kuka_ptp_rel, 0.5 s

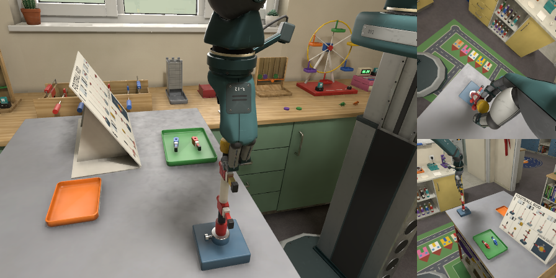R joints -13 55 80 45 -62, 597 101 1053, -16 -58 -80, 20 77 -60, 38, tips 15 20 125, 24 73 125, 6 73 125. Torso joints 866. Base. Camera 809 459 1282, -39 -79 -47, -91 42 4

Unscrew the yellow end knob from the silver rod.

PTP_REL {A1 3.95, A2 0.65, A3 -1.40, A4 0.82, A5 58.23}
